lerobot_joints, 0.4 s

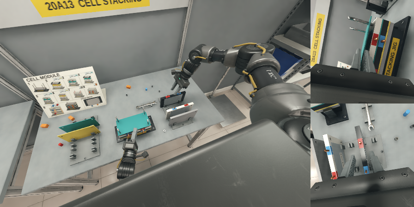R joints 81 46 -101 73 -59 21 31, 574 -340 1011, 0 42 -91, 100 -2 -1, 37. L joints 2 16 -76 100 50 -4 -81, 405 -9 967, 90 -44 -6, -6 0 -100, 9. Torso joints 915. Base. Camera 121 -27 1601, 55 -21 -81, -35 -94 0
{"right_j1.pos": 81.1, "right_j2.pos": 46.2, "right_j3.pos": -101.2, "right_j4.pos": 73.5, "right_j5.pos": -59.1, "right_j6.pos": 21.1, "right_j7.pos": 31.0, "right_grip.pos": 34, "left_j1.pos": 2.0, "left_j2.pos": 16.5, "left_j3.pos": -76.3, "left_j4.pos": 100.4, "left_j5.pos": 49.9, "left_j6.pos": -4.4, "left_j7.pos": -80.6, "left_grip.pos": 8, "t1.pos": 915.5, "forward.pos": 0.0, "left.pos": 0.0, "turn_left.pos": 0.0}

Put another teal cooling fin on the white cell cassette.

{"right_j1.pos": 80.8, "right_j2.pos": 46.3, "right_j3.pos": -101.3, "right_j4.pos": 73.3, "right_j5.pos": -58.8, "right_j6.pos": 20.9, "right_j7.pos": 30.8, "right_grip.pos": 34, "left_j1.pos": -0.2, "left_j2.pos": 16.4, "left_j3.pos": -78.9, "left_j4.pos": 102.0, "left_j5.pos": 52.8, "left_j6.pos": -3.2, "left_j7.pos": -83.2, "left_grip.pos": 9, "t1.pos": 915.5, "forward.pos": 0.0, "left.pos": 0.0, "turn_left.pos": 0.0}
